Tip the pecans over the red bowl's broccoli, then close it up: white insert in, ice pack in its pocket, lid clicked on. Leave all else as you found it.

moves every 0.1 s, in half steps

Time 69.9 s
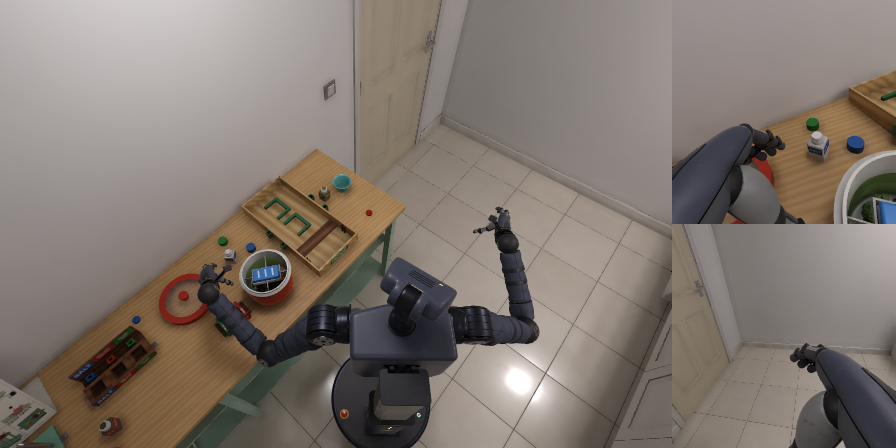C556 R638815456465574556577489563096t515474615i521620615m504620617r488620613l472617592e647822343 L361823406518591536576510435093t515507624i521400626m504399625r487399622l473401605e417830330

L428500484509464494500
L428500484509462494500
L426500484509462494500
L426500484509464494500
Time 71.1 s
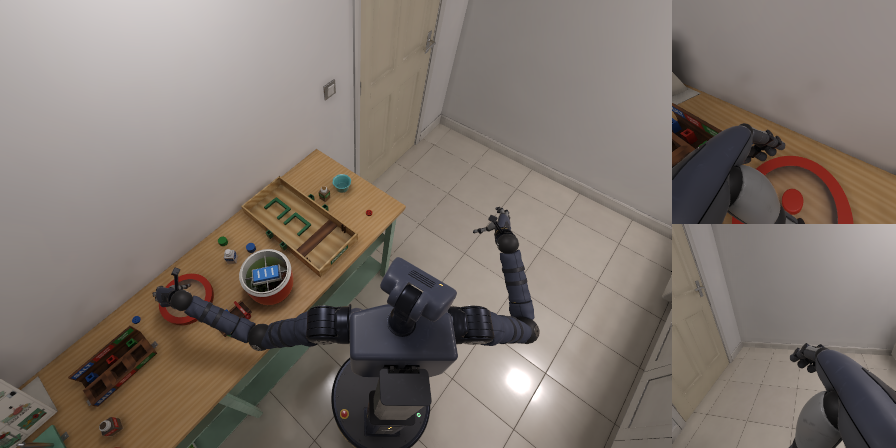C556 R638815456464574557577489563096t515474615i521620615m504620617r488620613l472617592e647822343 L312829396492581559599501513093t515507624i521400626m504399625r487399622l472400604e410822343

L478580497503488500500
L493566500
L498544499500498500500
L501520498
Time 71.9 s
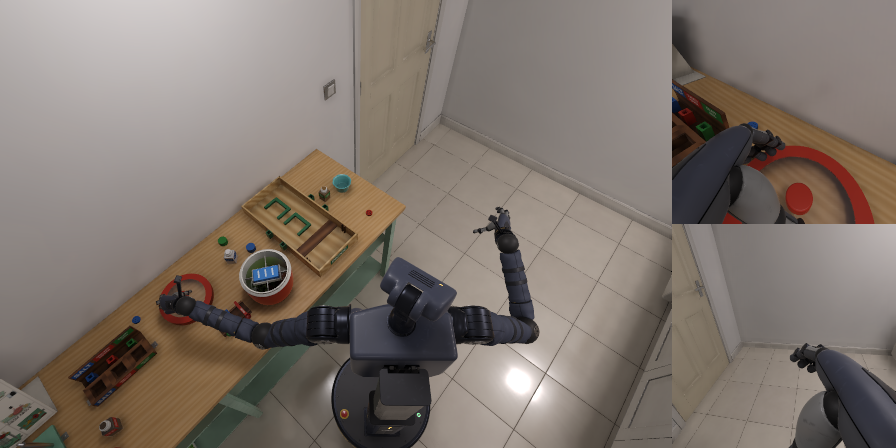C556 R638815456465574556577489563096t515474615i521620615m504620617r488620613l472617592e647822343 L309844396489580559598500518093t515507624i521400626m504399625r487399622l472400604e413825344

L500520507t500487500i500512500m500513500r500511500l500507503
L500524510r500511500
L500524510t500490500i500510500m500506501r500511500
L500524510t500490500i500504500m500503500r500506500l501507502
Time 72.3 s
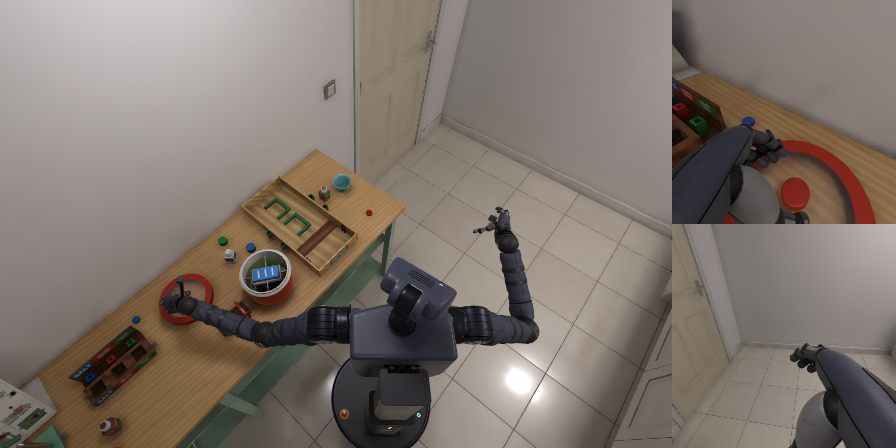C556 R638815456465575556577489563096t515474615i521620615m504620617r488620613l472617592e647822343 L309849398489580559598500518068t515494624i521412626m504411625r487411622l472406607e413825345

L499524509t500497500m500503500r500502500
L499524509t500490500i500504500r500501500
L499524509t500502500i500501500m500502500
L499524509
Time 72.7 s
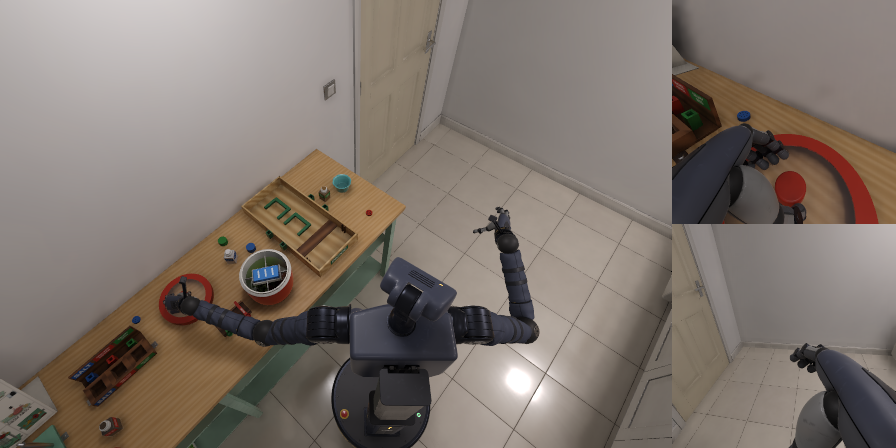C556 R638815456465574556577489563096t515474615i521620615m504620617r488620613l472617592e647822343 L309855400489580559598500518058t515488625i521416626m504414625r487414622l473412609e414825347

L499524509
L499522509
L497518508
L499510504
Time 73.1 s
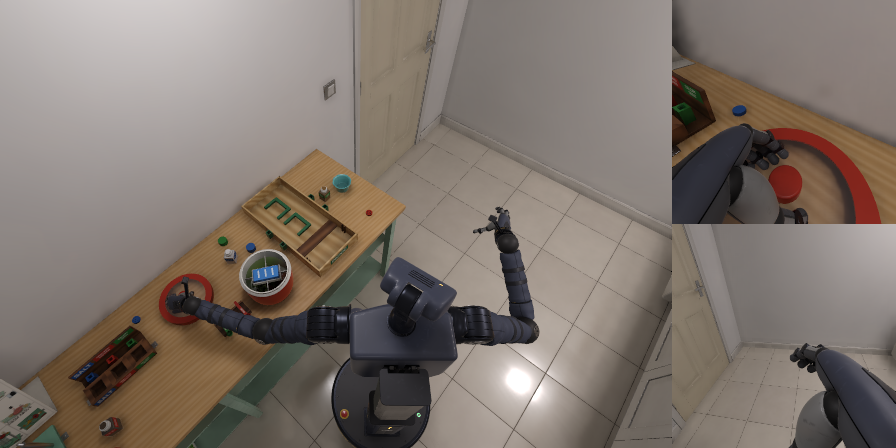C556 R638815456465575556577489563096t515474615i521620615m504620617r488620613l472617592e647822343 L308860402489580559598500518061t515491624i521415626m504414625r487414622l473412609e413824348

hold
hold
hold
Lt502486500i500514500m500512500
Lt502478501i502508502m499508503
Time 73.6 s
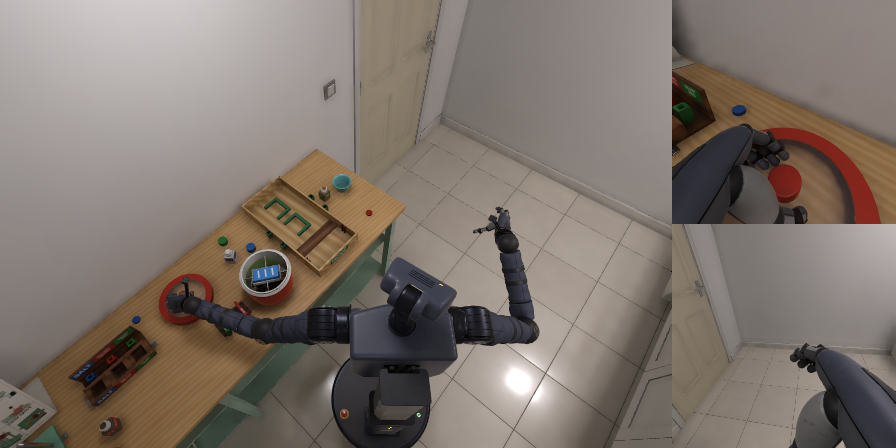C556 R638815456465574556577489563096t515474615i521620615m504620617r488620613l472617592e647822343 L309860402489580559598500518049t516485625i521422626m504420626r487414622l473412609e413825349

Lt503474499i501516498m499514498
Lt503475497i500517497m500515496
L498500499t503470492i499516496m501516495
Lt502468491i500516496m501516495
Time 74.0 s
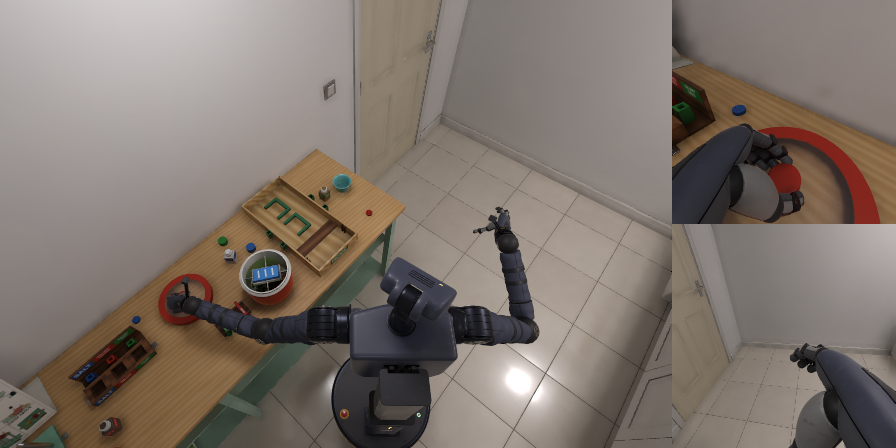C556 R638815456465574556577489563096t515474615i521620615m504620617r488620613l472617592e647822343 L308860402489580559598500518032t518473626i522428626m503425626r488415622l473412609e413824349

L500500500t501468491i500516496
Lt499468491
Lt498468490
hold
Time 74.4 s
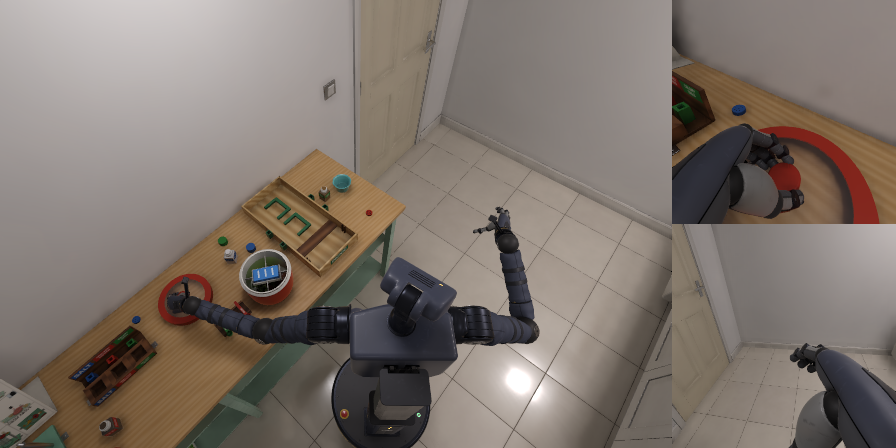C556 R638815456465574556577489563096t515474615i521620615m504620617r488620613l472617592e647822343 L309860402489580559598500518031t518472627i525429626m502424626r487414622l473412609e413824349

hold
L500484500
L500464500
L500438500
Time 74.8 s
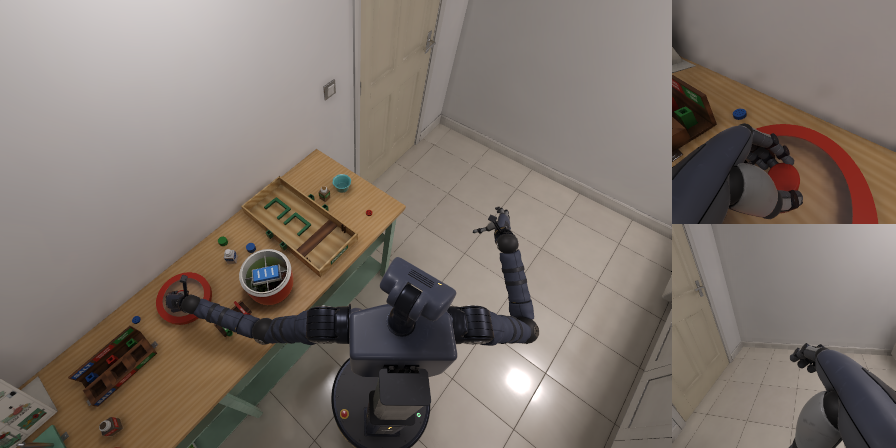C556 R638815456465575556577488563096t515474615i521620615m504620617r488620613l472617592e647822343 L308855402489580559598500518030t516472627i525430626m502424626r488414622l473412609e413824348

L501416498
L501402498
L504396501500502500500
L518396503500506500500e481482492
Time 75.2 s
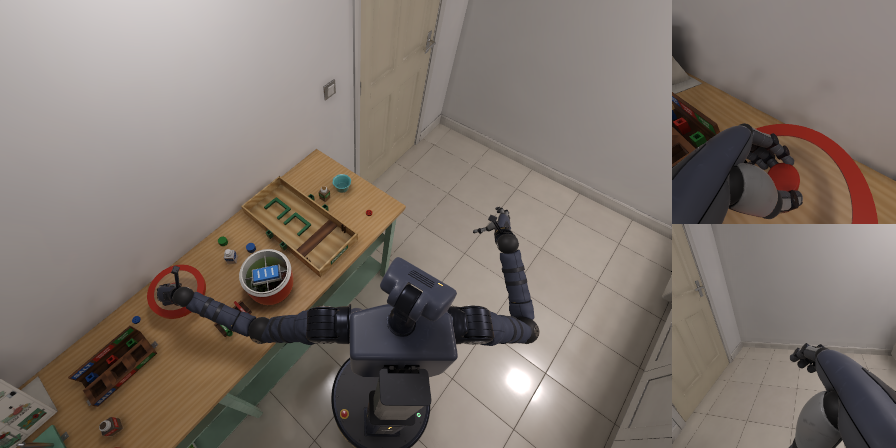C556 R638815456465575556577488563096t515474615i521620615m504620617r488620613l472617592e647822343 L309834402489580559598500518030t516472627i525430626m502424626r488414622l473412609e410821348

L534402504500512500500
L556418508500518500500
L576436510500526500500
L591462513500530500500
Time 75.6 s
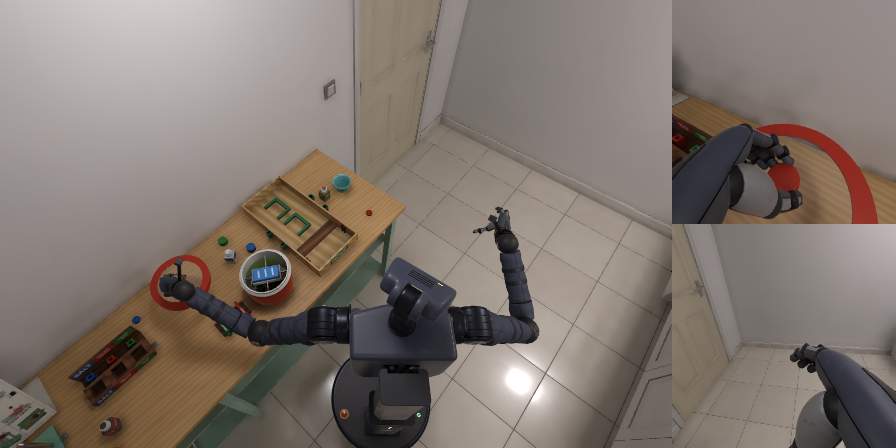C556 R638815456465575556577488563096t515474615i521620615m504620617r488620613l472617592e647822343 L323817404498580560600501502030t516472627i525430626m502424626r488414622l473412609e410821346

L600480515500532500500
L602494516501534498500
L602500516501534498500
L602502516500534500500
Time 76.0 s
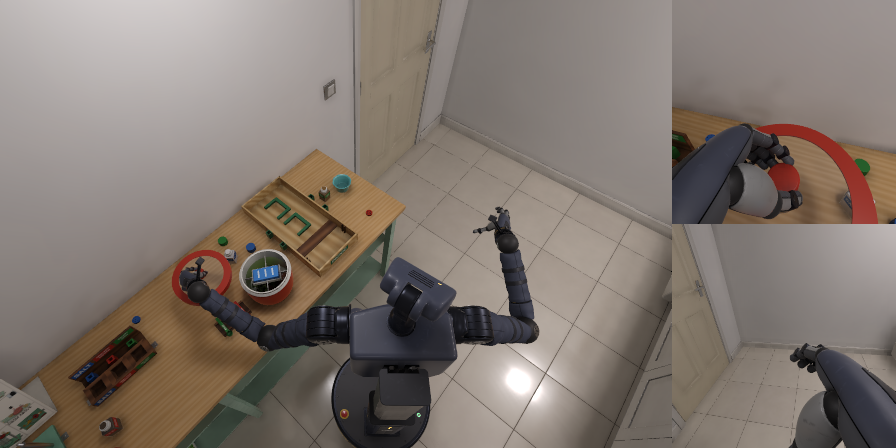C556 R638815456465575556577488563096t515474615i521620615m504620617r488620613l472617592e647822343 L346816407512580559598501478030t516472627i525430626m502424626r488414622l473412609e417829343

L603500514498536499500
L603500514500536497500e524522483
L603502517501534498500
L603504517500534500500
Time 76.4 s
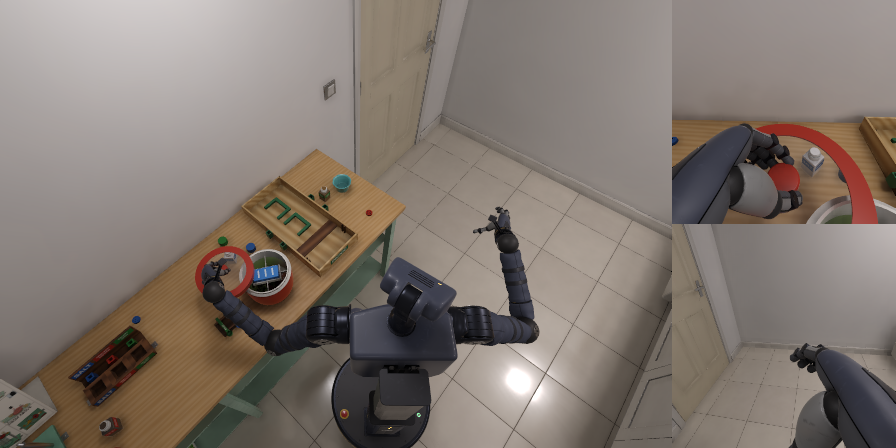C556 R638815456465575556577488563096t515474615i521620615m504620617r488620613l472617592e647822343 L369816410527580553589500454030t516472627i525430626m502424626r488414622l473412609e423834340

L603502517500534500500
L602502518501534498500
L600502517500534497500
L593502514500532497500
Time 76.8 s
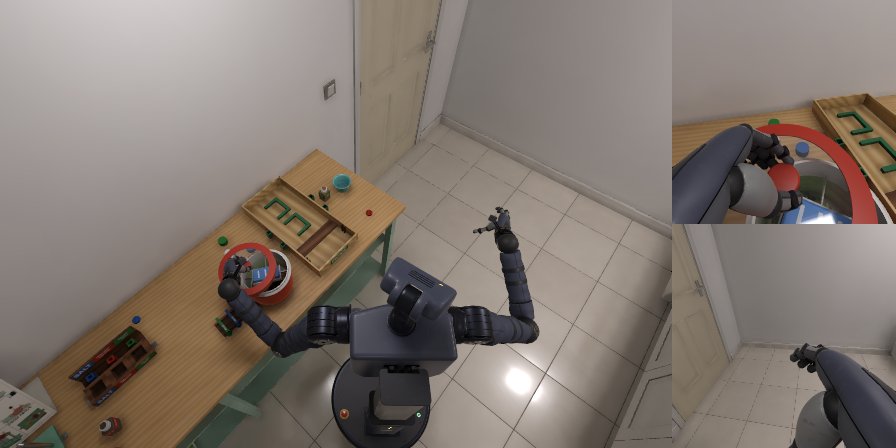C556 R638815456465575556577489563096t515474615i521620615m504620617r488620613l472617592e647822343 L389816413538580546577500436030t516472627i525430626m502424626r488414622l473412609e428838339

L581502513501528498500
L561502511501520498500
L540500506500514500500
L518498503
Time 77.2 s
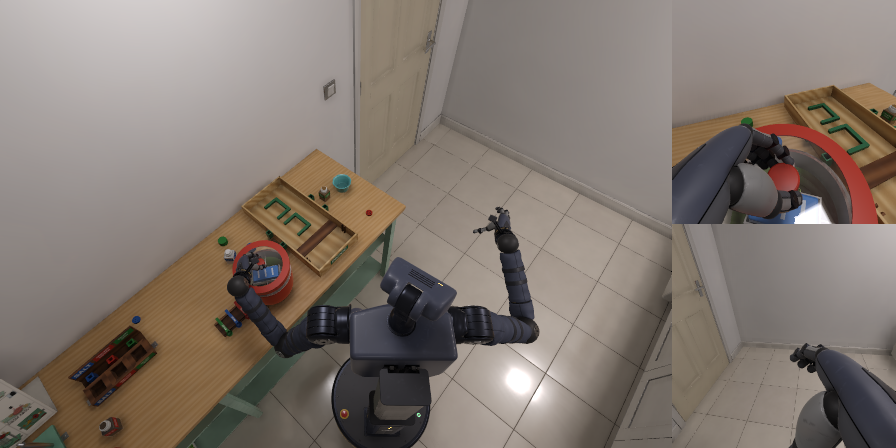C556 R638815456465575556577489563096t515474615i521620615m504620617r488620613l472617592e647822343 L404817416545580539565500424030t516472627i525430626m502424626r488414622l473412609e431840339

L504500501
hold
hold
L502504501497500498500e493496493
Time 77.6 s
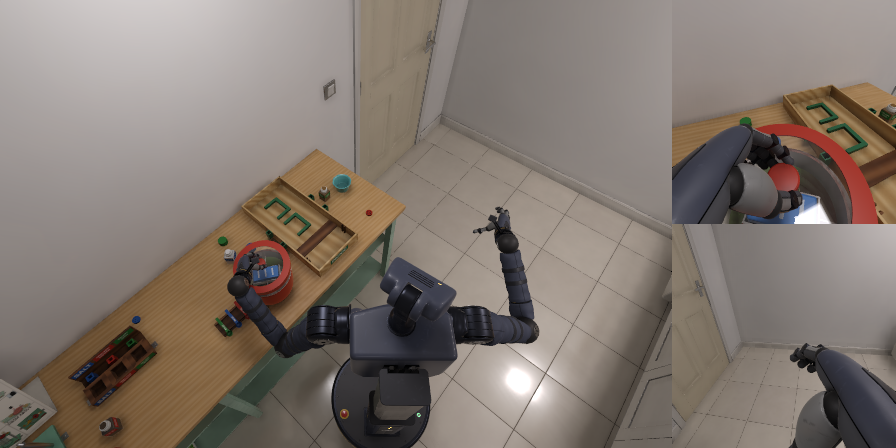C556 R638815456465575556577489563096t515474615i521620615m504620617r488620613l472617592e647822343 L404817416546580539565500424030t516472627i525430626m502424626r488414622l473412609e431840339

L503510502492500497500e486492482
L502518501491500499500e487492474
L500524500493500500500e496498478
L501524498e508504486
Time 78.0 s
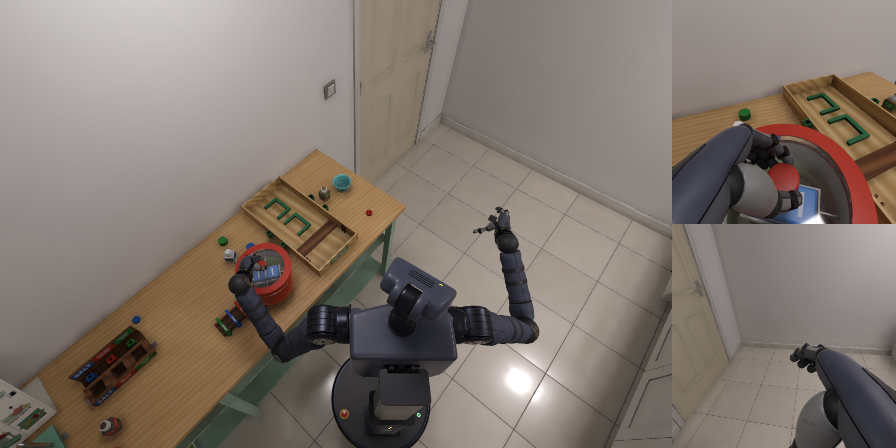C556 R638815456465575557577488563096t515474615i521620615m504620617r488620613l472617592e647822343 L404822416547582534565494424030t516472627i525430626m502424626r488414622l473412609e429838335

L501522498e513508489
L500520500
L500520500
L500520500
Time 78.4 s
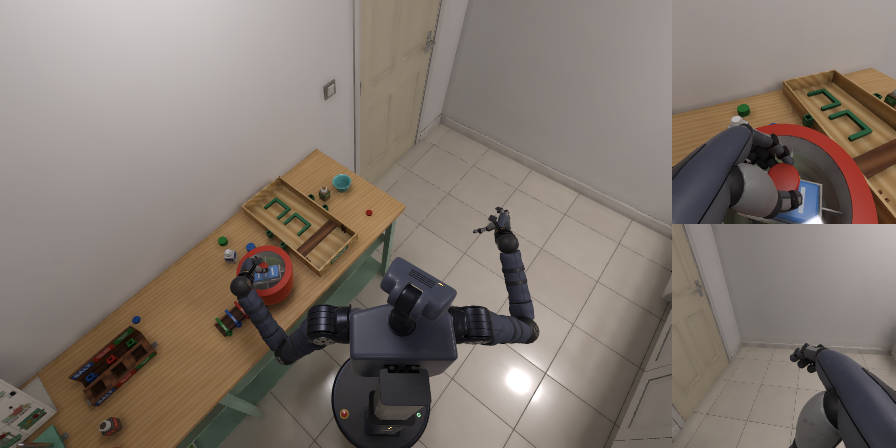C556 R638815456465575556577489563096t515474615i521620615m504620617r488620613l472617592e646822343 L405827416547582534565494424030t516472627i525430626m502424626r488414622l473412609e432840333

L500518500
hold
hold
L500504500
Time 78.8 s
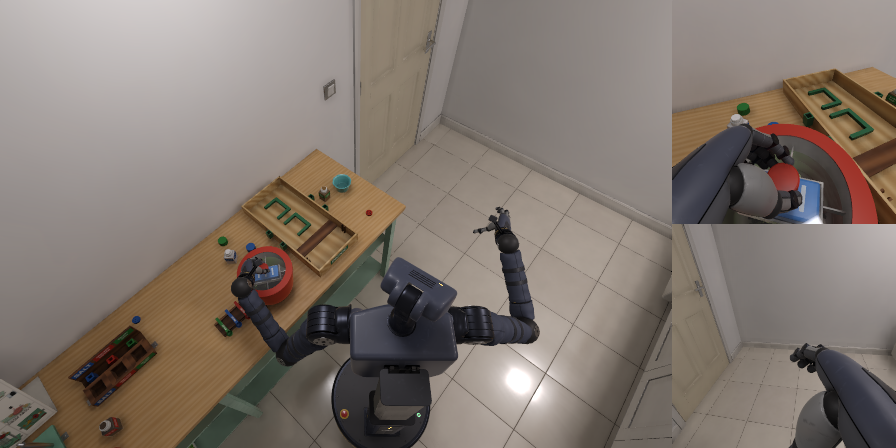C556 R638815456464574557577489563096t515474615i521620615m504620617r488620613l472617592e646822343 L405828416546582534565495424030t515472627i525430626m502424626r488414622l473412609e433841332

hold
hold
hold
L500512500
L500522500
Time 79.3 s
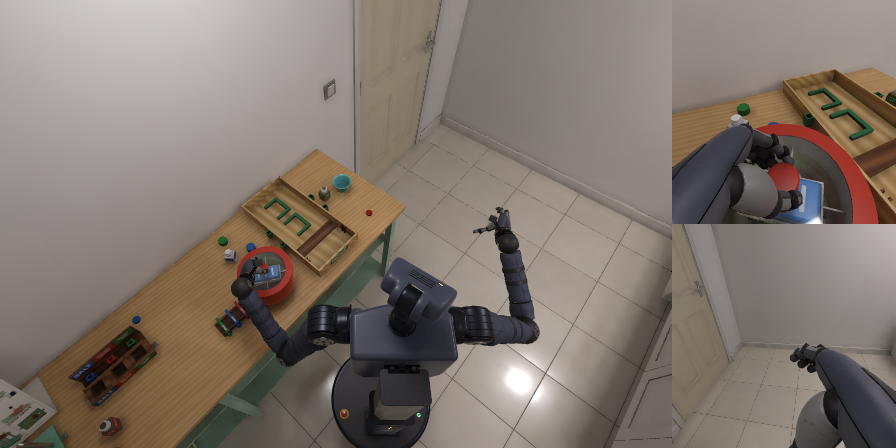C556 R638815456464574557577489563096t515474615i521620615m504620617r488620613l472617592e646822343 L405828416546582535565496424030t516472627i525430626m502424626r488414621l473412609e433841332

L500530500
L500540500
L499546502
L500552503
